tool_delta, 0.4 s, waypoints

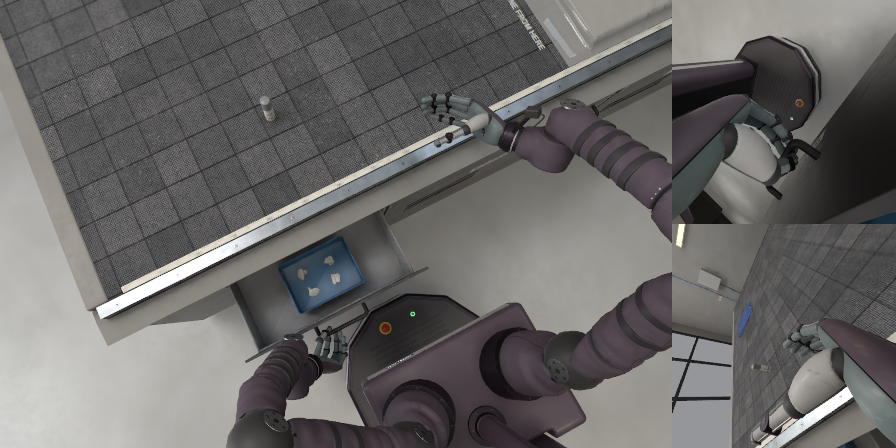R 207 877 391, -99 5 -10, -6 43 90, 114, tips 15 -24 137, 21 109 141, 4 109 141, -13 110 136, -28 111 118. L -19 1254 -73, 27 61 75, -33 -67 66, 1, tips 16 -35 139, 23 -47 140, 4 -54 141, -13 -49 136, -27 -49 121. Camera 1374, 0 98 19, 100 0 0

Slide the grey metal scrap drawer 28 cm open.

R500500500 L481462472506501496499t501468486i496515491m500513494r502507496l500500500
